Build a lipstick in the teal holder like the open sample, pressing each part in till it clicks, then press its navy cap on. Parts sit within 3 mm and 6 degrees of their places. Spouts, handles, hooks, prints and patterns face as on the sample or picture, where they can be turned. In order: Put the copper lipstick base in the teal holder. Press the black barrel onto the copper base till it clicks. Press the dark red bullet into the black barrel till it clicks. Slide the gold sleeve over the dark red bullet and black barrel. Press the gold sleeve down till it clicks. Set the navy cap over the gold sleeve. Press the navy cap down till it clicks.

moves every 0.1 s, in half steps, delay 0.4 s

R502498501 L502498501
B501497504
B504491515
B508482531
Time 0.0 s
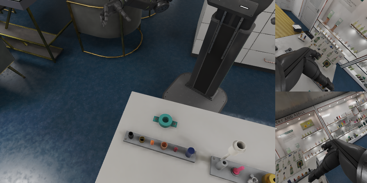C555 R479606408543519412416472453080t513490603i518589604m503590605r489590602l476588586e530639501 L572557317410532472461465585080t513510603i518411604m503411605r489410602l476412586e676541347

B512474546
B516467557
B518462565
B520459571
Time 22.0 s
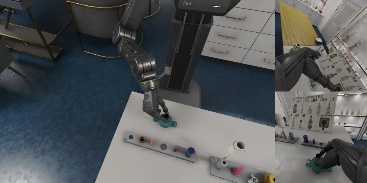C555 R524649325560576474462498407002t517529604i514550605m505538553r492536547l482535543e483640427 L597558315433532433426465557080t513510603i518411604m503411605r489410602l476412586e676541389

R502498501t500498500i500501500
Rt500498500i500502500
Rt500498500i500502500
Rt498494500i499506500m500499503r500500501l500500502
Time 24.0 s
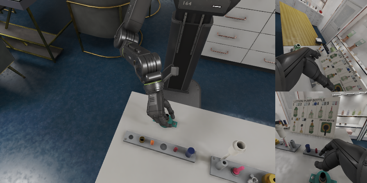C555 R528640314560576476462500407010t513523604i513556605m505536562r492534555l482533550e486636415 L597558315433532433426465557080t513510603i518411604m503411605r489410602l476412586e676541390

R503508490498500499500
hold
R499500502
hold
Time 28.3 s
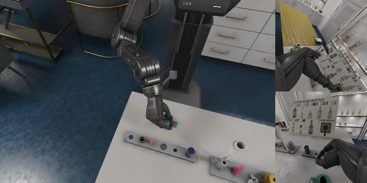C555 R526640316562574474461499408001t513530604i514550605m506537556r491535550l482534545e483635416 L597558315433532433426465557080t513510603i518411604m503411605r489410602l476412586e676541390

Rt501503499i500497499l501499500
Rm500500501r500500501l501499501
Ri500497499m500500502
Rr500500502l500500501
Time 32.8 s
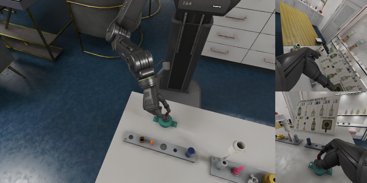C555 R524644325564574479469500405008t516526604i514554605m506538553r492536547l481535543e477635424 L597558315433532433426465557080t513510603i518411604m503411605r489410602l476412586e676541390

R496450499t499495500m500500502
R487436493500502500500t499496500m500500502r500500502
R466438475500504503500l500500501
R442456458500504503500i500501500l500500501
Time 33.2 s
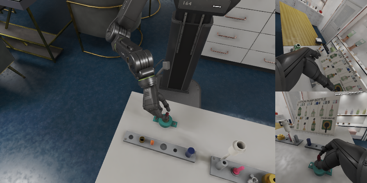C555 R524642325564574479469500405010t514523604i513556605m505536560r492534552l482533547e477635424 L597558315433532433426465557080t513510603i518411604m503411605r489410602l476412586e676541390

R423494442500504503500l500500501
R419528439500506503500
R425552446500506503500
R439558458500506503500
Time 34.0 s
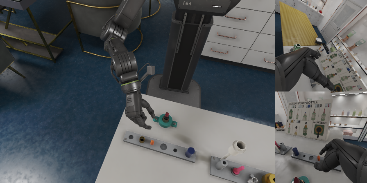C555 R508637313561576477465500406016t513519604i513560605m505536562r492534555l482533550e473629416 L597558315433532433426465557080t513510603i518411604m503411605r489410602l476412586e676541390

R499504502
hold
hold
hold
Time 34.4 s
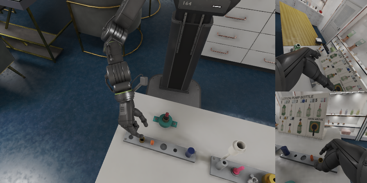C555 R504644310560577476462500407016t513519604i513560605m505536562r492534555l482533550e474629415 L597558315433532433426465557080t513510603i518411604m503411605r489410602l476412586e676541390

hold
R497508490
R491520481
R491530479
R493534483
R495532489
R498528496t500503500i500499500
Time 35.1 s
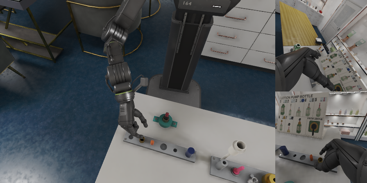C555 R503644310559577475462500408016t513519604i513560605m505536562r492534555l482533550e474629415 L597558315433532433426465557080t513510603i518411604m503411605r489410602l476412586e676541390

R499520502t500505500i500497500
R499512502
Rt500504500i500497500
Rt500504500i500497500
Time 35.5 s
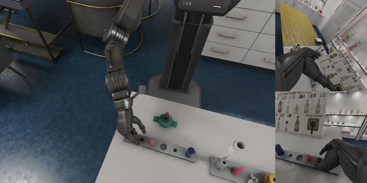C555 R502650306559577476462500407016t513519604i513560605m505536562r492534555l482533550e476629413 L597558315433532433426465557080t513510603i518411604m503411605r489410602l476412586e676541390

Ri500497500
Rt500499500i500497500
Rt499500500
Rt500505499i500497500m500500499
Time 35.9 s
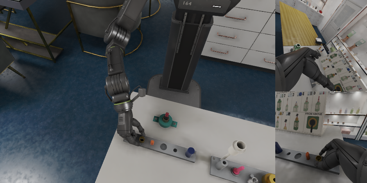C555 R502653306559577476462500408010t513524604i513557605m505536562r492534555l482533550e477629413 L597558315433532433426465557080t513510603i518411604m503411605r489410602l476412586e676541390

Rt501509498i501495499m500500497r500500497l501500498
hold
R500492503t500508498i501494498m500500497
R500480503m500500497r500500498l500500498
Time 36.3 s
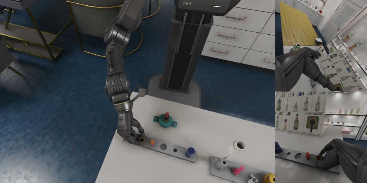C555 R502653306559577475462500408008t513524605i513554605m505536562r492534555l482533550e477629413 L597558315433532433426465557080t513510603i518411604m503411605r489410602l476412586e676541390

R509468509r500500498
R524458522m500500497r500500498l500500498
R541448539r500500498
R557440554
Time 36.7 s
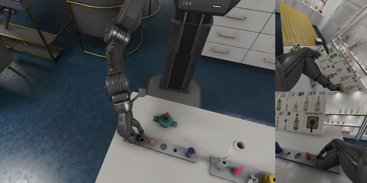C555 R502653306559577476462500408006t513526604i513553605m505537559r492534553l483533548e477629413 L597558315433532433426465557080t513510603i518411604m503411605r489410602l476412586e676541390

R566436562t501507498m500501498r500501498l500501499
R571436566
R569442565
R564452559
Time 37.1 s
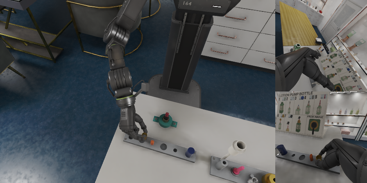C555 R505647309559577475462500408005t512527604i513553605m505537556r492534550l482533546e476630414 L597558315433532433426465557080t513510603i518411604m503411605r489410602l476412586e676541390

R552468548
R537486534
R524498522r499501499l500501499
hold
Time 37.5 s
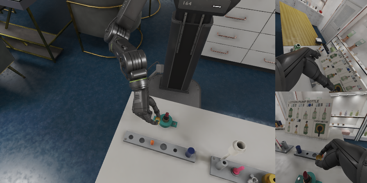C555 R516636318559577475461499408006t512527604i513553605m505538554r492535549l482534545e476632418 L597558315433532433426465557080t513510603i518411604m503411605r489410602l476412586e676541390

hold
hold
hold
hold
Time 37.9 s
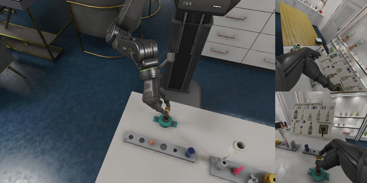C555 R524633325559577475462500408006t512527604i513553605m505538554r492535549l482534544e478634419 L598558315433532433426465557080t513510603i518411604m503411605r489410602l476412586e676541390

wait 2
R499500504
R500504507
R501508508
R500510507
R499510504t502506498
R500512503
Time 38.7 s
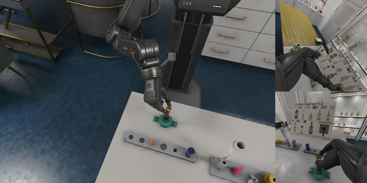C555 R524633325559577476462500408006t512527604i513553605m505538554r491536548l482535544e478634419 L597558315433532433426465557080t513510603i518411604m503411605r489410602l476412586e676541390

R500512503
R500514503
R499514502
R499514502
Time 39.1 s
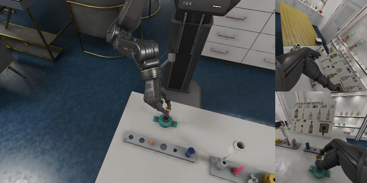C555 R524635326559577475462500408006t513527604i513553605m505538554r491536548l482535544e478635421 L597558315433532433426465557080t513510603i518411604m503411605r489410602l476412586e676541390

R499512502
R500512503
R500512503
R500512503
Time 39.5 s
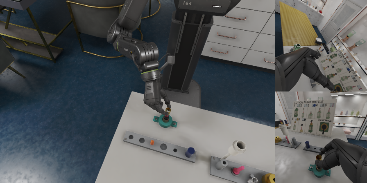C555 R524638326559577476462500408006t514527604i513553605m505538554r491536548l482535544e478635422 L597558315433532433426465557080t513510603i518411604m503411605r489410602l476412586e676541390

R499512502
R499512502
R499512502
R499514502
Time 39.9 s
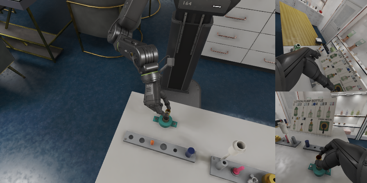C555 R524640326559577476462500408006t514527604i513553605m505538554r491536548l482535544e478636423 L597558315433532433426465557080t513510603i518411604m503411605r489410602l476412586e676541390

R499514502
R499516502
R499498502t498507499
hold
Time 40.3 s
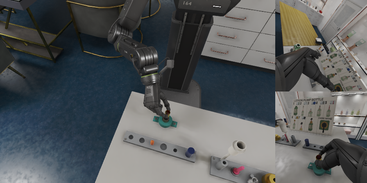C555 R524642326559577475462500408006t514527604i513553605m505538554r491536548l482535544e479636423 L597558315433532433426465557080t513510603i518411604m503411605r489410602l476412586e676541390

hold
hold
hold
hold
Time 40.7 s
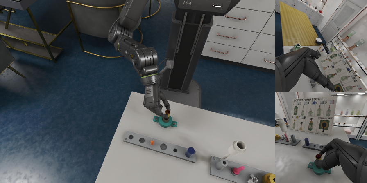C555 R524642326559577475462500408006t514526604i514553605m505538554r491536548l482535544e479637424 L598558316433532433426465557080t513510603i518411604m503411605r489410602l476412586e676541390

R500494500
R498490499
R498490499
hold
Rt502507498
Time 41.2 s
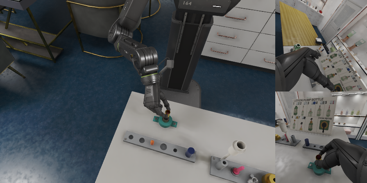C555 R524642326559577475462500408006t513526605i513553605m505538554r491536548l482535544e479637424 L598558315433532433426465557080t513510603i518411604m503411605r489410602l476412586e676541390

hold
hold
hold
hold
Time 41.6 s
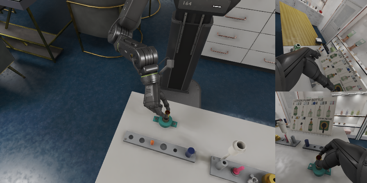C555 R524641326559577476462500408006t512527605i513553605m505538554r491536548l482535544e479636423 L597558315433532433426465557080t513510603i518411604m503411605r489410602l476412586e676541390

hold
hold
R500500500
R500504500
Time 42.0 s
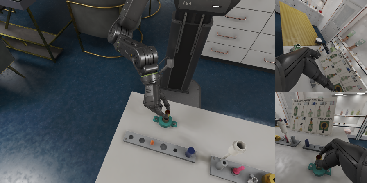C555 R524641326559577476462500408006t513527604i513553605m505538554r491536548l482535544e479636423 L597558315433532433426465557080t513510603i518411604m503411605r489410602l476412586e676541390

R500510500
R500512503
R500512503
R500514503
R499510502
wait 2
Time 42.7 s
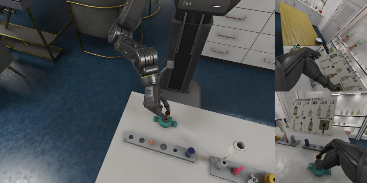C555 R524642325559577476462500408006t514527604i513553605m505538554r491536548l482535544e479636423 L597558315433532433426465557080t513510603i518411604m503411605r489410602l476412586e676541390

hold
Rt499505499i500495499
Rt500502500i500498500
Rt500499500i500501500
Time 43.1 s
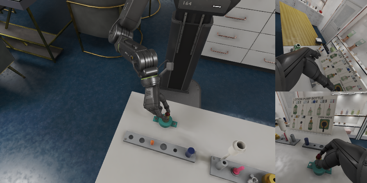C555 R524644325559577476462500408006t514527604i513553605m505538554r491536548l482535544e479637424 L597558315433532433426465557080t513510603i518411604m503411605r489410602l476412586e676541390

Rt501499500
Rt500498500i500502500
Rt500498500i500502500
hold
